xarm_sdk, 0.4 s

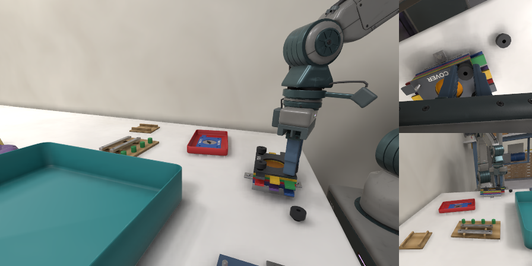R 337 128 64, -1 0 -100, 33 94 0, 23. Base. Camera 416 521 231, 28 -92 -28, -96 -29 2
arm.set_servo_cartesian([337.4, 127.7, 64.5, -179.9, -0.3, 160.8])
arm.set_gripper_position(174)
base.move(0.0, 0.0, 0.0)

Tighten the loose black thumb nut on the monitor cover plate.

arm.set_servo_cartesian([337.6, 128.4, 64.6, -179.9, -0.3, 109.3])
arm.set_gripper_position(127)
